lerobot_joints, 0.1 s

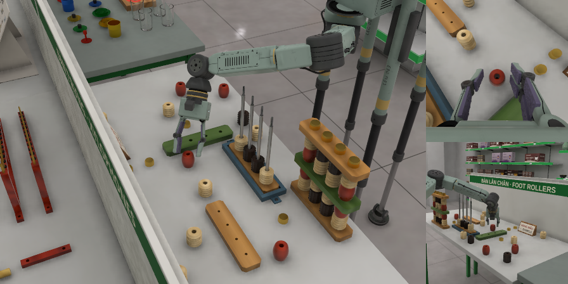R joints -37 111 106 101 -68 -79 73, 850 1 60, 50 40 -77, 62 -78 0, 54. Torso joints 618. Base. Camera 1456 934 1021, -46 -61 -64, -80 60 0
{"j1.pos": -37.2, "j2.pos": 111.1, "j3.pos": 106.4, "j4.pos": 101.5, "j5.pos": -68.4, "j6.pos": -79.3, "j7.pos": 72.7, "grip.pos": 45, "t1.pos": 618.5, "forward.pos": 0.0, "left.pos": 0.0, "turn_left.pos": 0.0}

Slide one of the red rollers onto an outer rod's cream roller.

{"j1.pos": -37.2, "j2.pos": 108.8, "j3.pos": 106.0, "j4.pos": 101.4, "j5.pos": -66.3, "j6.pos": -80.2, "j7.pos": 72.5, "grip.pos": 45, "t1.pos": 618.3, "forward.pos": -0.2, "left.pos": 0.2, "turn_left.pos": 0.0}
